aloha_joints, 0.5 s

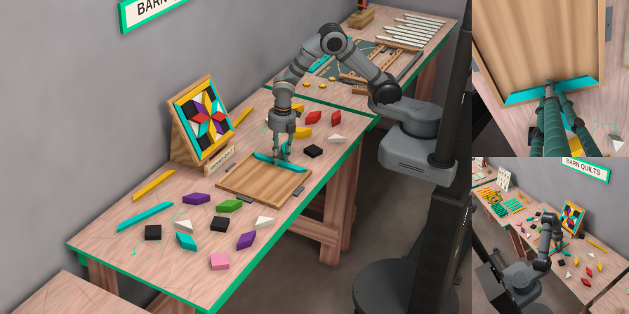R joints 3 -39 39 109 -6 37 -97, 510 215 32, 0 4 -100, 86 51 2, 35. Torso joints 764. Base. Camera -409 2010 1377, 44 -71 -55, -85 -53 0
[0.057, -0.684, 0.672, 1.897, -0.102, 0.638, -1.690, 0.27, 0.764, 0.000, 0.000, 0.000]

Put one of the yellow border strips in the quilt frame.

[0.057, -0.684, 0.665, 1.899, -0.105, 0.643, -1.689, 0.39, 0.764, 0.000, 0.000, 0.000]
